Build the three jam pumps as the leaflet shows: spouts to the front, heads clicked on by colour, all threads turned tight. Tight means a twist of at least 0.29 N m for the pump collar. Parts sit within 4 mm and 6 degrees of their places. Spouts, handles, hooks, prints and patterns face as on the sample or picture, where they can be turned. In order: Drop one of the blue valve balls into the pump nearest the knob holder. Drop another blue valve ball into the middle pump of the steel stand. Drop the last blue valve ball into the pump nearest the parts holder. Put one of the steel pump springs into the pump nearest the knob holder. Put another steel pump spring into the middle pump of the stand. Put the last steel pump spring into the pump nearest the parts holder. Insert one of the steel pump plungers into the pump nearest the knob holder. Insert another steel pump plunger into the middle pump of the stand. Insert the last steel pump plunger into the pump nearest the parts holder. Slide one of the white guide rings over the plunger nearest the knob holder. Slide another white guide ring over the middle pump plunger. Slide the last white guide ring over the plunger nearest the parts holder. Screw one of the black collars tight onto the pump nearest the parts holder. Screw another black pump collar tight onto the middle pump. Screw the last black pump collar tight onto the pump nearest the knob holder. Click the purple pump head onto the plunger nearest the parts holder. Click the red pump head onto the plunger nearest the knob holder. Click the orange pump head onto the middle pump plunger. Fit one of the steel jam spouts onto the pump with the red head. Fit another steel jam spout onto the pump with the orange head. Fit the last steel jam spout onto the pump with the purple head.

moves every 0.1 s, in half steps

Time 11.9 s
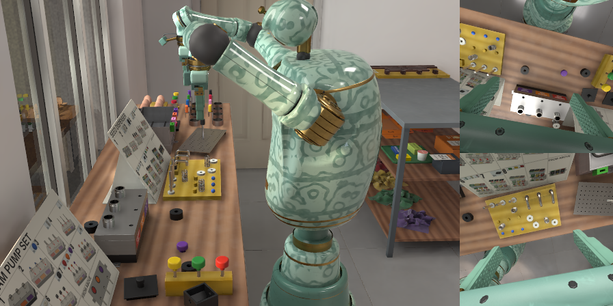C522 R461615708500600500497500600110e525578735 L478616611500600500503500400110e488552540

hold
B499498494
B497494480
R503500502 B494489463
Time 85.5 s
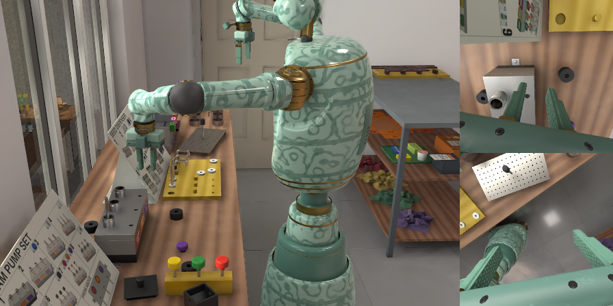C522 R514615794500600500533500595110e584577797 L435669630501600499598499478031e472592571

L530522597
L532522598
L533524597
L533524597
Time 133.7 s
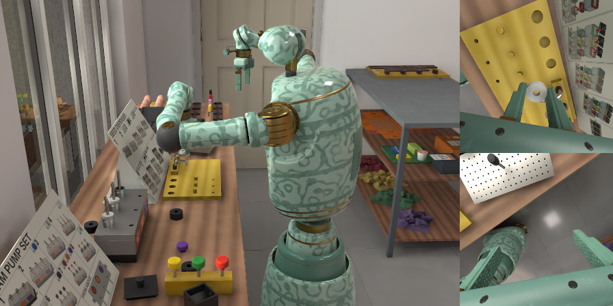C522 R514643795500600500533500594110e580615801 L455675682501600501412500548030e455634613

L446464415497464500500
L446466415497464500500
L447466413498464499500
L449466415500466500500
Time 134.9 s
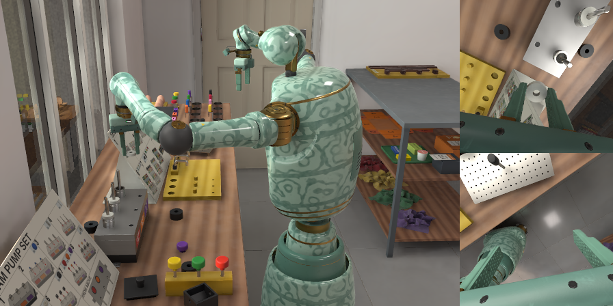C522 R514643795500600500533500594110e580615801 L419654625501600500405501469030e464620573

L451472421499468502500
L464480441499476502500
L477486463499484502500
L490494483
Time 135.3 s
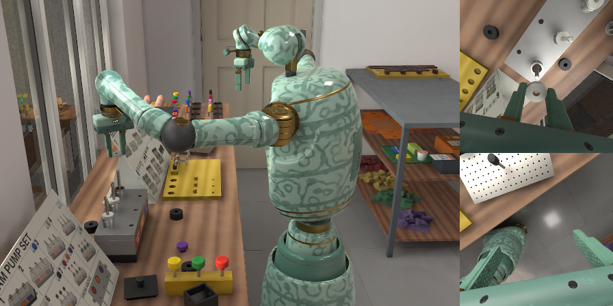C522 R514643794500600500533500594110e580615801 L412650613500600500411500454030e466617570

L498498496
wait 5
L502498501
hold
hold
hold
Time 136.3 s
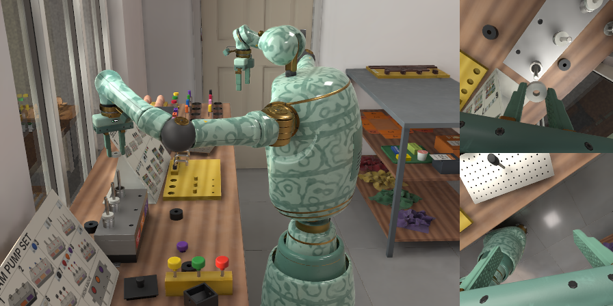C522 R514643794500600500533500594110e580615801 L412650614500600499411500454030e466617571

L503514500
L503532500
L501550498
L501556498
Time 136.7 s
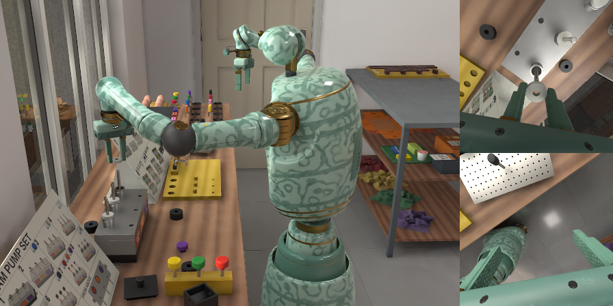C522 R514643794500600500533500594110e580615801 L412655614500600499411500454030e466621569

L503546500
L503532500
L501530498
L500536500
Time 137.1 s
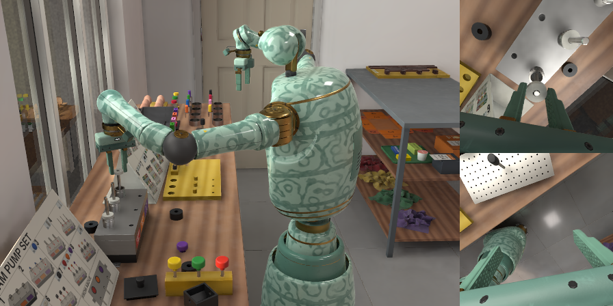C522 R514643795500600500533500594110e580615801 L413666613500600499411500454030e466626568

L500546500
L500554500
L501544498
L503528500e502508497
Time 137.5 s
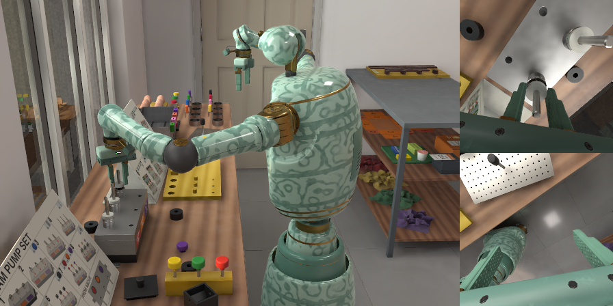C522 R514643794500600500533500594110e580615801 L413676613500600499411500454030e467631568

L502512501
hold
hold
hold
L500502500500500500527
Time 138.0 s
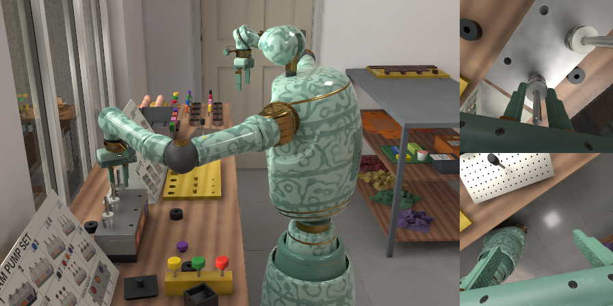C522 R514643794500600500533500594110e580615801 L413678613500600499411500454030e467631567

hold
hold
hold
L501488498
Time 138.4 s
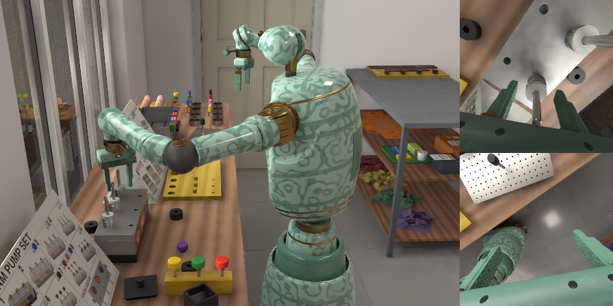C522 R514643794500600500533500594110e580615801 L413678614500600499411500454057e467631568

L503474500500502500500
L504450501500510500500
L509422502500520500500
L519414502500524500500
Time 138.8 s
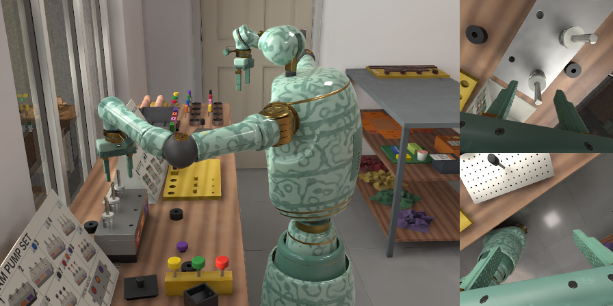C522 R514643794500600500533499594110e580615801 L413667614500600499408500461057e467626568

L530428503500522500500
L541456505501518498500
L551486508501518498500
L561516508498520499500
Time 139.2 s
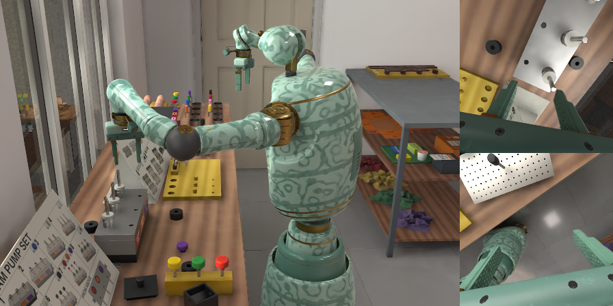C522 R514643794500600500533500594110e580615801 L420657615500600500403500474057e469621564

L572546511498524499500
L573566512500528500500
L572578511501530498500
L567582510501530498500
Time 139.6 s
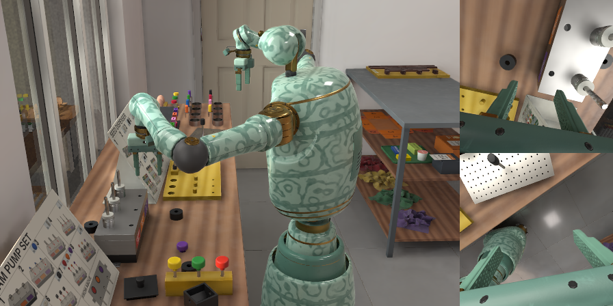C522 R514643794500600500533500594110e580615801 L438671617500600499400500497057e475628557

L563586509501530498500
L560586510501528498500
L557584507500528500500
L547570507500524500500
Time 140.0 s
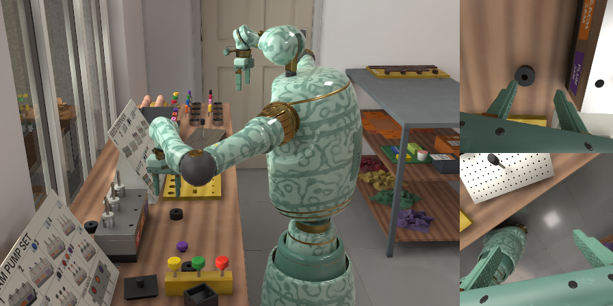C522 R514643794500600500533500594110e580615801 L451690620500600499402500519057e479635553

L534550505500516500500
L518528503501510498500
L507510500
L501502498500500500500
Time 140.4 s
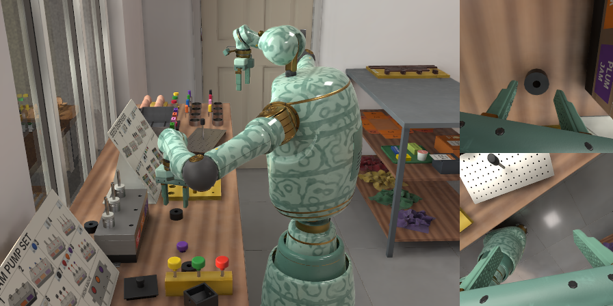C522 R514643794500600500533500594110e580615801 L456697620501600500404501528057e480637553

hold
hold
L500508500
L500520500
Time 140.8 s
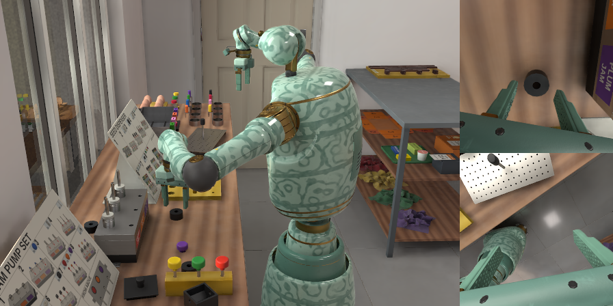C522 R514643794500600500533500594110e580615801 L456699620501600500404501528057e480637553

L500530500
L500536500
L501532498
L501524498
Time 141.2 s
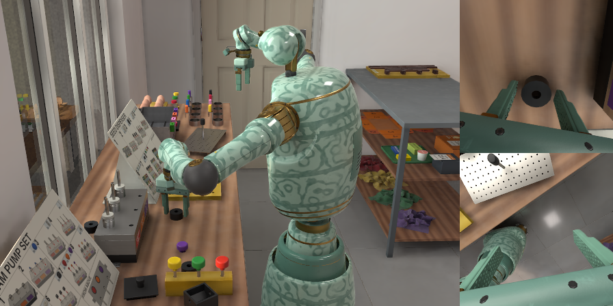C522 R514643794500600500533500594110e580615801 L456705620501600500404501527057e481640553

L502512501
hold
hold
L501498498500500500460
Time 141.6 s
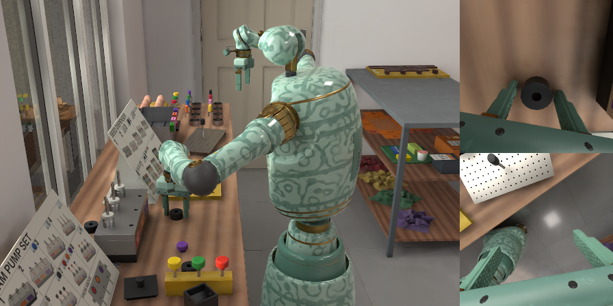C522 R514643794500600500533500594110e580615801 L456707620501600500404501528057e481641554

L501498498500500500460
L500500500500500500460
L500500500500500500490
L500500500500500500490
L501500498500500500490
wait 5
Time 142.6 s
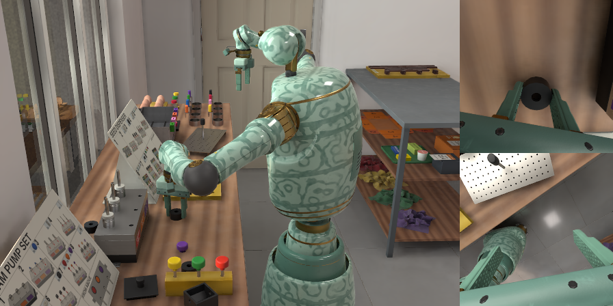C522 R514643794500600500533500594110e580615801 L456707620501600500404501528041e481641554

L500486500500496500500
L496468499500490500500e497482498
L486450499500480500500
L475438497500472500500
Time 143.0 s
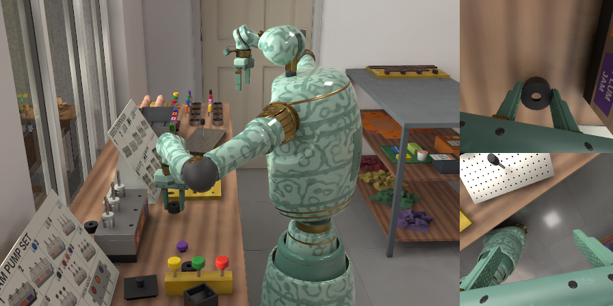C522 R514643794500600500533500594110e580615801 L455700620501600500402501519041e480638553

L469432495500468500500
L468432493500466500500
L463436493500466500500
L462438494500466500500
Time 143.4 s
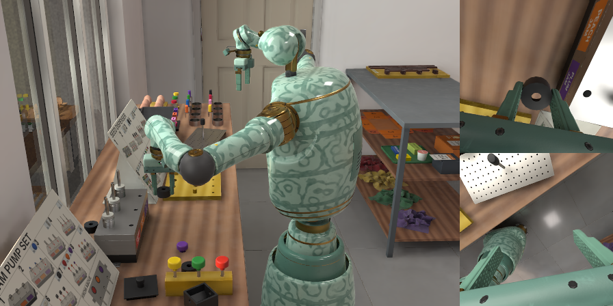C522 R514643794500600500533500594110e580615801 L446684618501600500400501490041e478634554

L460438493500466500500
L460438493500466500500
L458440493499466502500
L456442492499468502500
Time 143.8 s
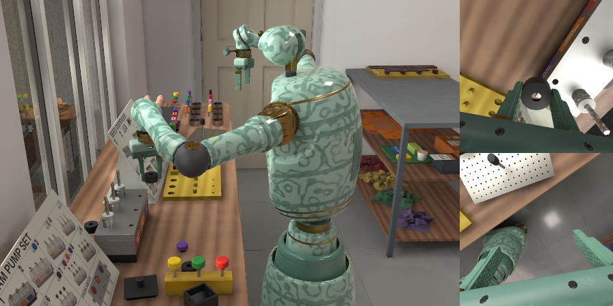C522 R514643794500600500533499594110e580615801 L436671617500600500406500465041e475629557

L453442493500468500500
L450444493500466500500
L449448492499466502500
L447454491499468502500
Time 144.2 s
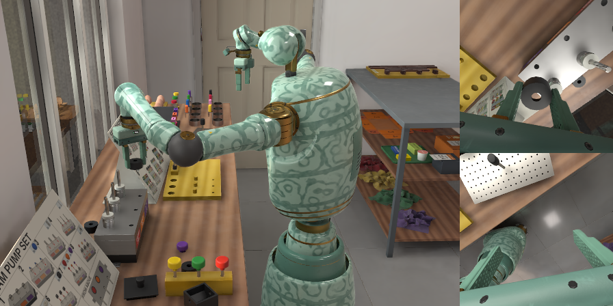C522 R514643794500600500533499594110e580615801 L425659615501600500419500442041e470624562

L443466490499468502500
L443478490499470502500
L456496492500478500500
L471508496499482502500
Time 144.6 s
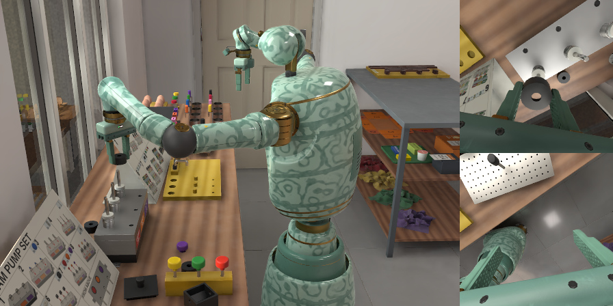C522 R514643795500600500533499594110e580615801 L414656614501600499432500427041e466621569

L485508496499470502500
L496502499500454500500
L500500500502448501500
L503500500500450500500
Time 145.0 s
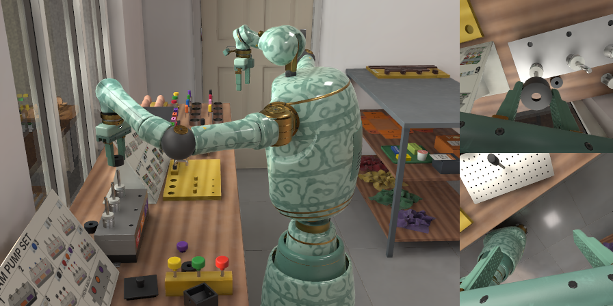C522 R514643794500600500533500594110e580615801 L412656613500600499461500408041e465622570

L503498500500470500500
hold
hold
L501514498500500500500
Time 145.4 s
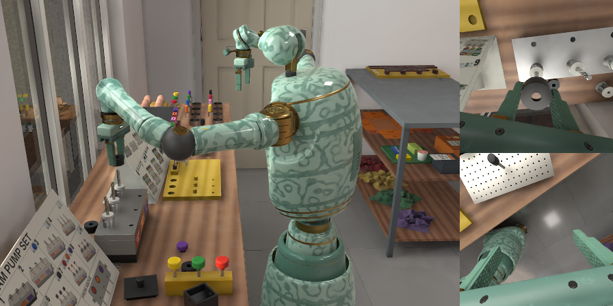C522 R514643794500600500533500594110e580615801 L413656613500600499469500405041e465623570

L501530498
L501536498
L500538500
L500548500
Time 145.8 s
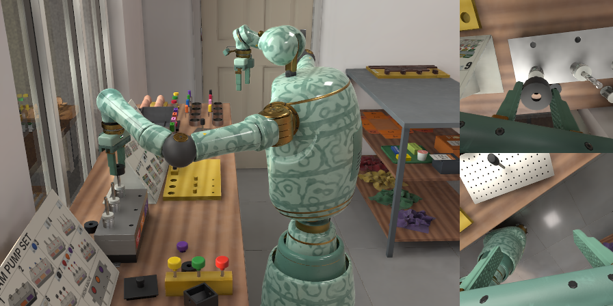C522 R514643794500600500533500594110e580615801 L413664613501600499469500405041e466627569

L501556498
L501550498
L502540501
L502530501
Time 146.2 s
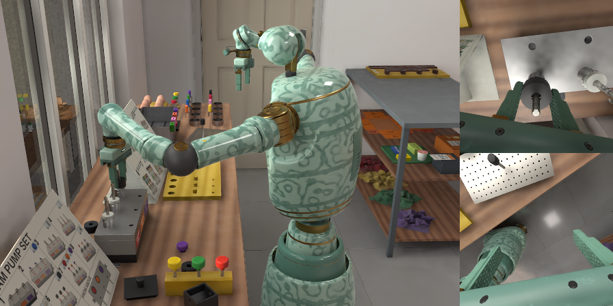C522 R514643794500600500533500594110e580615801 L413676613501600499469500405041e467634568

L502522501500504500500
L501512498500532500500
L500504500500564500500
L500504500500588500500
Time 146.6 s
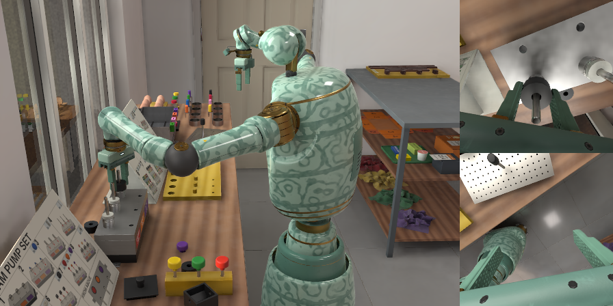C522 R514643795500600500533500594110e580615801 L413677613501600500447500415041e467634568

L500504500500604500500
L500504500500610500500
L500504500500610500500
L500504500500610500500
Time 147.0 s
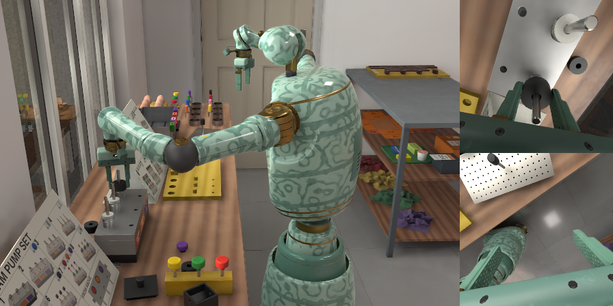C522 R514643794500600500533500594110e580615801 L413678613501600499401501490041e467631568

L500504500500610500500
L500504500500610500500
L500504500500610500500
L500504500500612500500
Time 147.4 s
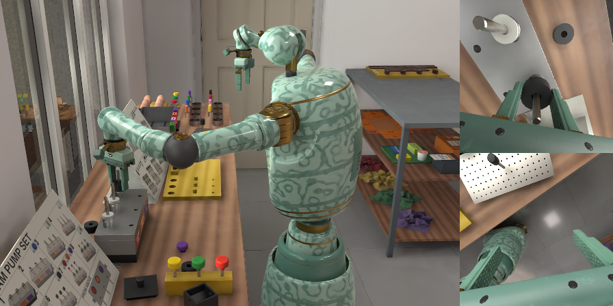C522 R514643794500600500533500594110e580615801 L413678613501600499426501567041e467627567

L500504500500612500500
L500504500500610500500
L500504500500610500500
L500504500500610500500
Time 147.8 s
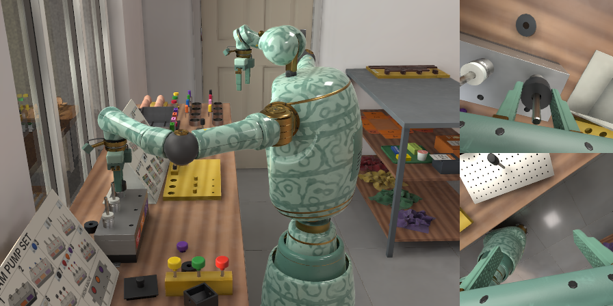C522 R514643794500600500533500594110e580615801 L413678613500600499500501600041e467625567

L500504500500610500500
L500504500500610500500
L500504500500612500500
L500504500500612500500
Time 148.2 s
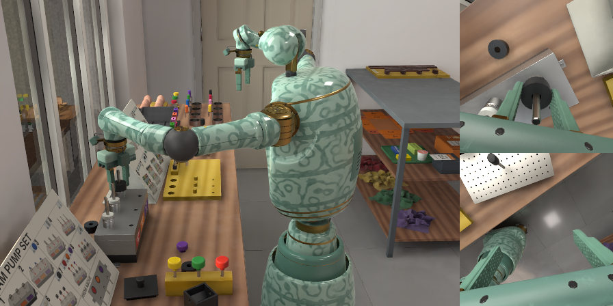C522 R514643794500600500533500594110e580615801 L413678613500600499574500567041e467622567

L500504500500610500500
L500502500500610500500
L500502500500612500500
L500502500500612500500
